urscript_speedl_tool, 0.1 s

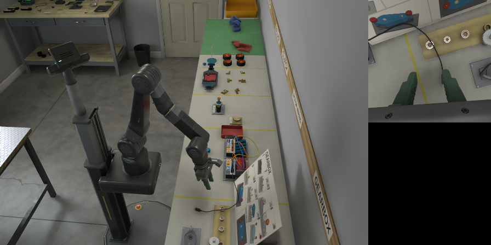R 62 1157 956, 25 97 -8, -33 0 -94, 40. Base. Camera 1350, -3 63 78, 100 5 0

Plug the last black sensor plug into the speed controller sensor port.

speedl(in_tool([0.000, 0.000, 0.000, 0.00, 0.00, 0.00]), a=5)
rq_move(162)
set_base([0.028, -0.215, 0.00])
